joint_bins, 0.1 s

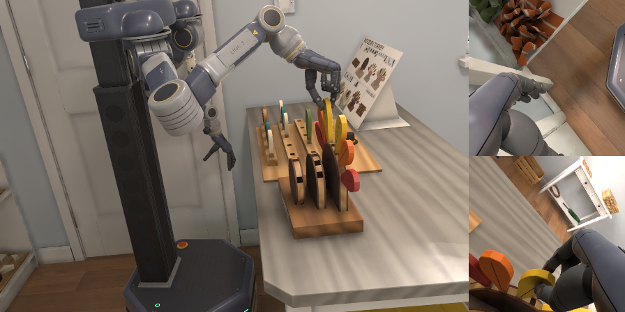R joints 60 79 -67 105 53 -85 22, 532 -295 1008, 11 -24 -96, 98 16 7, 1, tips 15 34 124, 16 55 126, 7 45 63, -10 43 56, -22 42 51. L joints -5 -44 36 94 38 -50 -44, 92 359 562, -42 0 -91, -91 0 42, 96, tips 15 12 123, 21 -106 124, 4 -106 125, -13 -107 122, -28 -104 102. Torso joints 519. Base. Camera 469 -1275 1310, -17 90 -40, 99 13 -11

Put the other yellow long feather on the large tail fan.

128 128 128 128 128 128 128 0 127 122 130 127 133 130 128 128 128 128 128 128 128 128 128 128 128 128 128 128 128 128 255 128 128 128 128 128 128 128 128 128 128 128 128 128 128 128 128 128 128 128
